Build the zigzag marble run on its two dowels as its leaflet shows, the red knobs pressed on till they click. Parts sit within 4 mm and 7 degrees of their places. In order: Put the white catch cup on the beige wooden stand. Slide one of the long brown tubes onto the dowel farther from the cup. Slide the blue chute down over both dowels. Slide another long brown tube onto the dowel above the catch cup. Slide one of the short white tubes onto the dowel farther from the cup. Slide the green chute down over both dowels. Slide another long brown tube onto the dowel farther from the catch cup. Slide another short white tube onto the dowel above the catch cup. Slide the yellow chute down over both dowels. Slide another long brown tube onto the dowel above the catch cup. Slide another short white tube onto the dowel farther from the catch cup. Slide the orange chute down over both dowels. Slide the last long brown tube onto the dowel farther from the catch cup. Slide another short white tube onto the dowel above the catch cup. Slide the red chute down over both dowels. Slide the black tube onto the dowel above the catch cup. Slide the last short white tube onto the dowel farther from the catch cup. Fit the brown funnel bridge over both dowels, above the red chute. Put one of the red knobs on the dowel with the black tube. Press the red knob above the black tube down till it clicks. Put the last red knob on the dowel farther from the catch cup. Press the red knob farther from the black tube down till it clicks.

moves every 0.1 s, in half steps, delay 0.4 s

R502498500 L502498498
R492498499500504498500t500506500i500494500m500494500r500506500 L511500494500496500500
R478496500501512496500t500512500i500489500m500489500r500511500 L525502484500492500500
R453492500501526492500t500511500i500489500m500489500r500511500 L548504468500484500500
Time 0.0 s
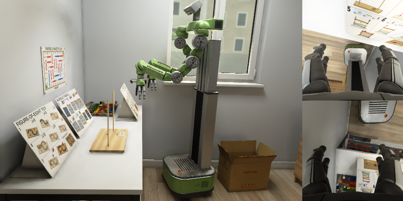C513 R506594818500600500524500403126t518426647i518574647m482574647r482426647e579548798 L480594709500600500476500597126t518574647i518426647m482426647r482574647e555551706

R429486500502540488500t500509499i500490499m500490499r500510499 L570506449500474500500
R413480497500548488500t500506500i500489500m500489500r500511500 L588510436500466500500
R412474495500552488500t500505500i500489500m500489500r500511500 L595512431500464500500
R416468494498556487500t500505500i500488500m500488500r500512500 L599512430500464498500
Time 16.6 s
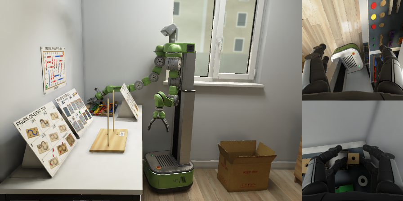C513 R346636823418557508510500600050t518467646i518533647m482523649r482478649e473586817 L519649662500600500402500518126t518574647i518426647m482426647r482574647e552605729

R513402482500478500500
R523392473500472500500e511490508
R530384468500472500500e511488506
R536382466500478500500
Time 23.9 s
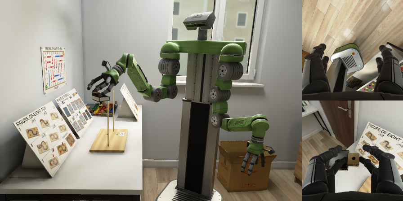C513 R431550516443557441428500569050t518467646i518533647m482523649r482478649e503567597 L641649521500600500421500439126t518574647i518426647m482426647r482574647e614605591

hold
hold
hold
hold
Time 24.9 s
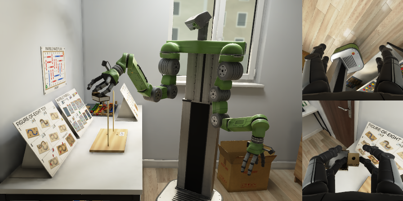C513 R431550516443557441428500569050t518467646i518533647m482523649r482478649e503567597 L641649522500600500421500439126t518574647i518426647m482426647r482574647e614605591

R493492625500518500500e511526544 Le500504498
R491492626500518500500e507524542 Le500500500
R491492626502518498500e505518539 Le500496500
R491494626502518498500e511510540
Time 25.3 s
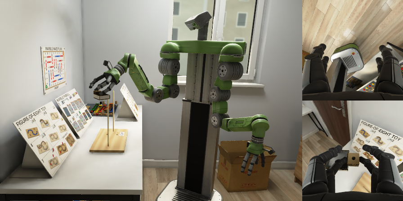C513 R430550530439557445434500575050t518467646i518533647m482523649r482478649e506569604 L641649521500600500421500439126t518574647i518426647m482426647r482574647e614605591

R491494626502520500500e512510538 Le500498500
R493496627502524500500e507516532 Le500496500
R495502625500528498500e511514530
R497510623500532498500e521516530 Le500498500
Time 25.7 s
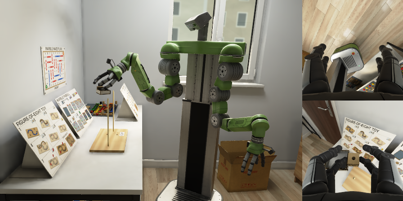C513 R428549556432557453443500582050t518467646i518533647m482523649r482478649e508575613 L641649522500600500421500439126t518574647i518426647m482426647r482574647e614605591

R500516620502536498500e528518527 Le500498500
R505522612502536500500e536518524 Le500496500
R507526601502534500500
R508522574502526500500
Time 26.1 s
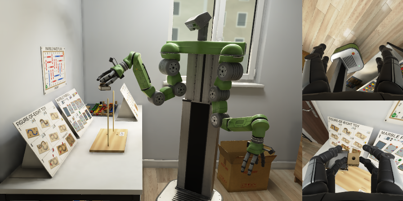C513 R427548583426557464457501590050t518467646i518533647m482523649r482478649e511578621 L641649522500600500421500439126t518574647i518426647m482426647r482574647e614605591

R506516546500518498500
R504508523500510498500
R500504510
R499502504502502500500
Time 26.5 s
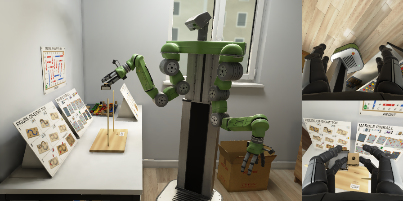C513 R427553607419557483480500598050t518467646i518533647m482523649r482478649e518582626 L641649522500600500421500439126t518574647i518426647m482426647r482574647e614604591

hold
hold
hold
hold
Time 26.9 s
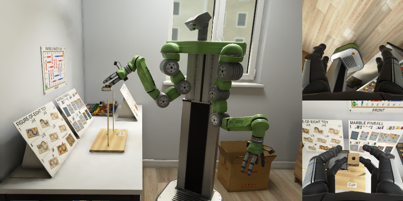C513 R428555613419558490488500599050t518467646i518533647m482523649r482478649e521583627 L641649522500600500421500439126t518574647i518426647m482426647r482574647e614604591

R502498500
R504498501
hold
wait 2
R505500507
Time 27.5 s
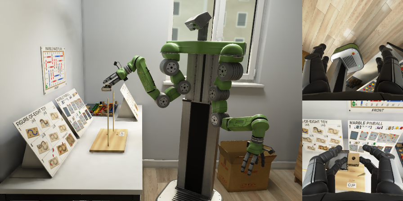C513 R428555613419557491488500599050t518467646i518533647m482523649r482478649e521583627 L641649522500600500421500439126t518574647i518426647m482426647r482574647e614604591

R510502512498502500500
R515502519
R518504523500502500500
R520504526500502500500
R520504526500504500500
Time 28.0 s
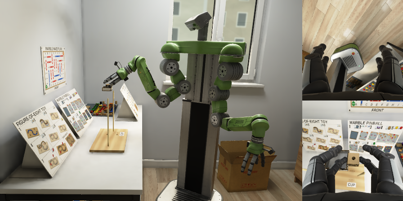C513 R429555614419557491489500599050t518467646i518533647m482523649r482478649e521583627 L641649522500600500421500439126t518574647i518426647m482426647r482574647e614604591

R520504526
R518504523500502500500
R513506516500502500500
R507506507
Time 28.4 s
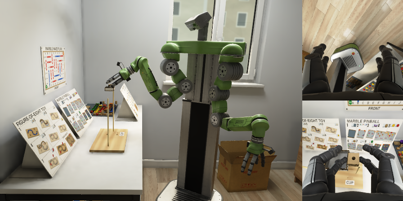C513 R433556618418557492490500600050t518467646i518533647m482523649r482478649e525584628 L642649522500600500421500439126t518574647i518426647m482426647r482574647e614604591

R503504505
hold
hold
hold
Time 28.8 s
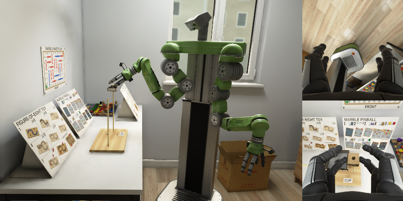C513 R436557622418557493492500600050t518467646i518533647m482523649r482478649e530585629 L642649522500600500421500439126t518574647i518426647m482426647r482574647e614604591

R500500500
R500504498
R500508500
R500510500
R500510502
R500510502
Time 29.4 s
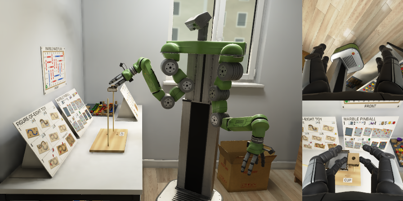C513 R436558623418557493492500600050t518467646i518533647m482523649r482478649e530585629 L642649522500600500421500439126t518574647i518426647m482426647r482574647e614604591

R500508502
R500508500
R502506500
hold
